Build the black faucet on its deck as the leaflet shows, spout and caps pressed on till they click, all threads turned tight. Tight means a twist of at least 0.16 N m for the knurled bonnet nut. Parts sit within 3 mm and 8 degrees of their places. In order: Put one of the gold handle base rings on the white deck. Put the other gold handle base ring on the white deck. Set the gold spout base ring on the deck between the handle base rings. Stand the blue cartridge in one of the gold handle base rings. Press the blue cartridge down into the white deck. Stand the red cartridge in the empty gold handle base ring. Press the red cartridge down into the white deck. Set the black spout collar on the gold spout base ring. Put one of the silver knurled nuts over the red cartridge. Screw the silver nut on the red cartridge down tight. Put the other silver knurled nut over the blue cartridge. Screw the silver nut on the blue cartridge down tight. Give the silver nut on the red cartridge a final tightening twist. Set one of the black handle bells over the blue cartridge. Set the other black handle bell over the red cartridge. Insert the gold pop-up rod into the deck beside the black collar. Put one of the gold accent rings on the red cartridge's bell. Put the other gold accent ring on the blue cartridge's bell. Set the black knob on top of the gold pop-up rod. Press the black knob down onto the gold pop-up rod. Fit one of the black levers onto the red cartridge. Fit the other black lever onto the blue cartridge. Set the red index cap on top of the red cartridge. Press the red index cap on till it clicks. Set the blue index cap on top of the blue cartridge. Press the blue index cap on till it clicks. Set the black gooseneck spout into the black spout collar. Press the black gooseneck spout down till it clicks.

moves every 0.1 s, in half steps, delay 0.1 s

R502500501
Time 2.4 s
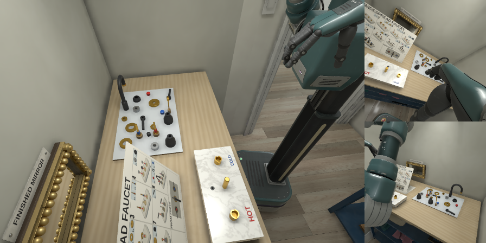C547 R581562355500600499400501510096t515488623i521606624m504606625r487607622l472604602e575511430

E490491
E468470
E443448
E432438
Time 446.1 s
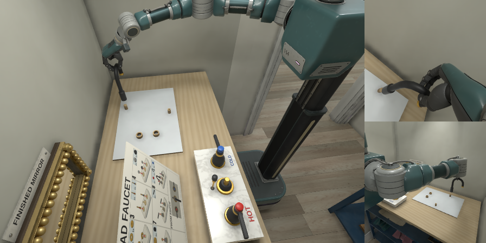C547 R420619450495598521401498486014t515533624i524562625m507562625r490543556l478542551e523562475

R505488497e496496491
R505472497e498480491
R505454497e498462491
R505444497e498452491
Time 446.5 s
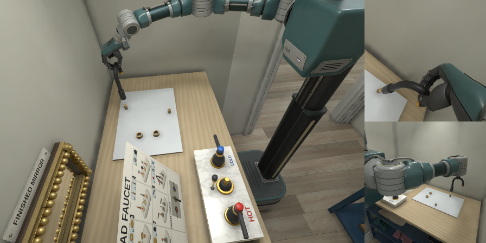C547 R419616450495598521401498486014t515533624i524562625m507562625r490543556l478542551e523560475

R504438499e498448491
R504434499e498448491
R505444497e497458493
R505456497e497466493
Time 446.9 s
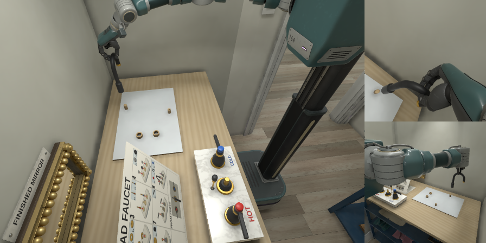C547 R419604450495598521401498486014t515533624i524562625m507562625r490543556l478542551e523549475

R505458497e498464491
R504456499e497460493
R505464497e498466491
hold
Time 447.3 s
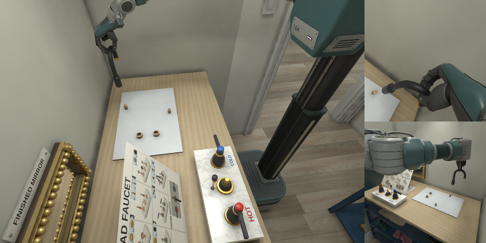C547 R419596450495598521401498486014t515533624i524562625m507562625r490543556l478542551e523540475

hold
hold
hold
hold
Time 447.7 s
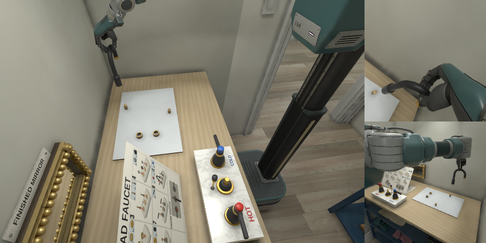C547 R419596450495598521401498486014t515533624i524562625m507562625r490543556l478542551e523538475

hold
B498505500
B495514500
B491525500
B488535501
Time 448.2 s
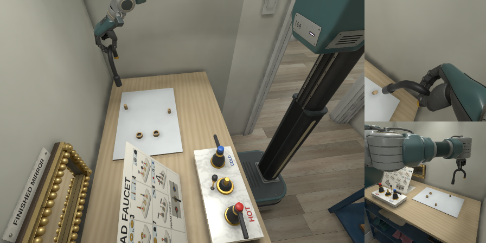C547 R420596449495598521401498486014t515533624i524562625m507562625r490543556l478542551e524538473

B485544501
B482551501
B480557500
B478562500
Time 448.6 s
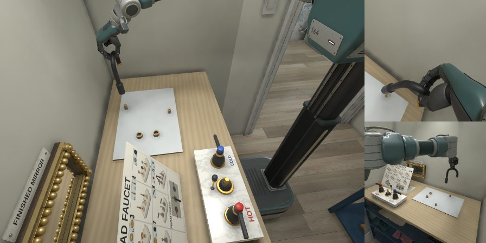C547 R428595432495598521401498486014t515533624i524562625m507562625r490543556l478542551e531538457

Rt501518494i498489496 B477566500
B476568501
B476568501
B476566501
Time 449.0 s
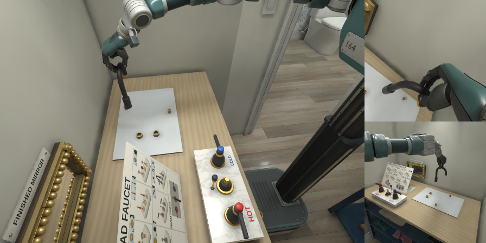C547 R441595407495598521401498486014t515533624i524562625m507562625r490543556l478542551e544538431

B478563500
B480558500
B482552500
B484545501
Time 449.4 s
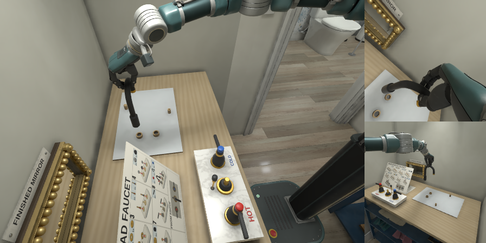C547 R453595381495598521401498486014t515532624i523562625m507561625r490543556l478542551e556538406

B487537501
B490528500
B494517500
B497507500
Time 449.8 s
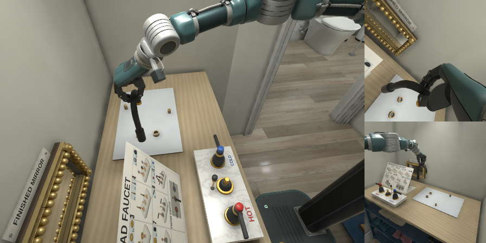C547 R461595365495598521401498486014t515532624i523562625m507561625r490543556l478542551e563538391

hold
hold
hold
hold
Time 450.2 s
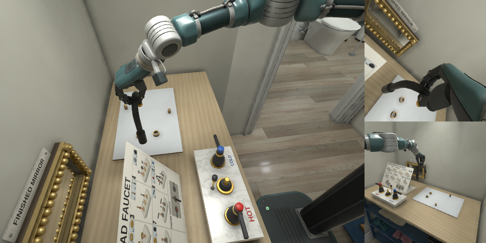C547 R461596365495598521401498486014t515532624i523562625m507561625r490543556l478542551e564538389

hold
hold
hold
hold
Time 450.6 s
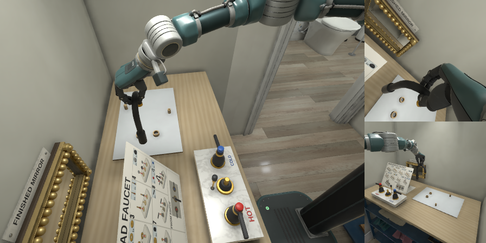C547 R461595364495598521401498486014t515532624i523562625m507561625r490543556l478542551e564538389

R520496493500508500500
R539498483500520500500
R565498470500534500500
R585500463500546500500
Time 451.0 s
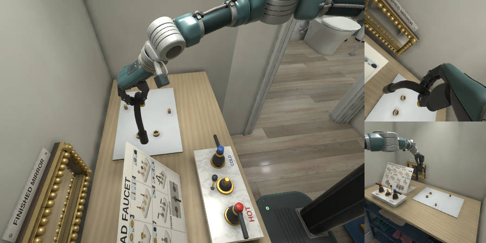C547 R464596363497598521400498492014t515532624i523562625m507561625r490543556l478542551e565537391

R601502455500556500500
R608502454500560500500e498484491
R610502453500562500500e491490477
R610504453500562498500e491496471
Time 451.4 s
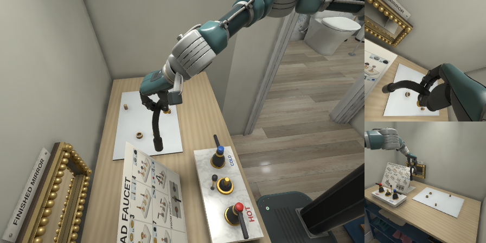C547 R483597355504598520404498527014t515532624i523562625m507561625r490543556l478542551e566533394

R611504451499562498500e488502464
R611504451499562498500e489506462
R610502453500564498500e489508460
R613504451500562498500e488498454
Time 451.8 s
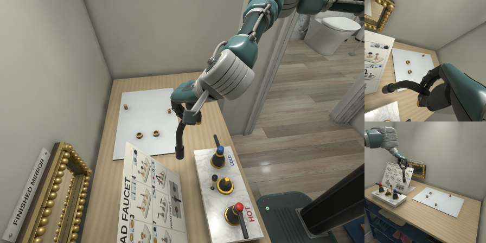C547 R505598345511598516424499565014t515532624i523562625m507561625r490543556l478542551e564533389

R613504451500562498500e490478448
R612504453499562498500e492464447
R605502457499558498500e496458450
R593502463499552496500e499456452
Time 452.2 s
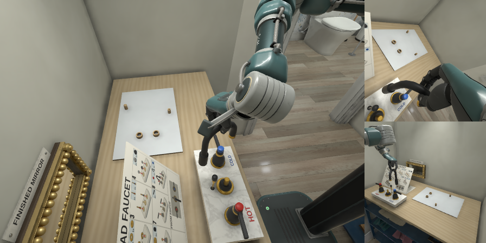C547 R527599335517598508459499591014t515532624i523562625m507561625r490543556l478542551e563529380

R569500471501538496500e501462461
R546500480500526498500e503470472
R523500489e502484484
Re501492494
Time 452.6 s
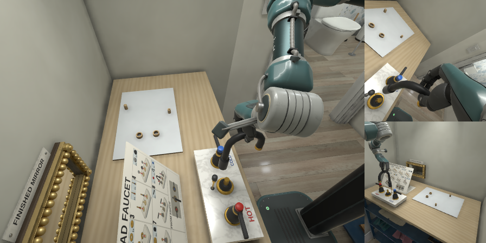C547 R542600329519598503486499599014t515532624i523562625m507561625r490543556l478542551e563521372

hold
hold
hold
hold
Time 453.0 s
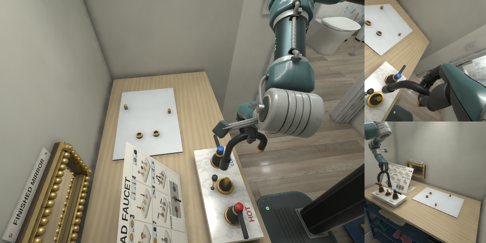C547 R542601329520598503487500599014t515532624i523562625m507561625r490543556l478542551e563520372

hold
hold
hold
R507506487
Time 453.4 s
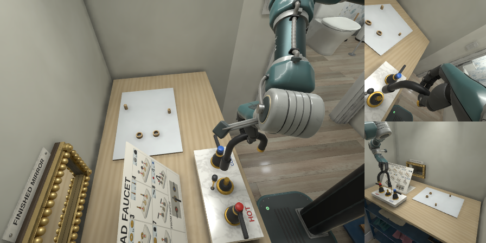C547 R543600329520598503487500599014t515532624i523562625m507561625r490543556l478542551e563520371

R514516477498500501500
R520526468498498501500
R522528470
R515526479500498502500
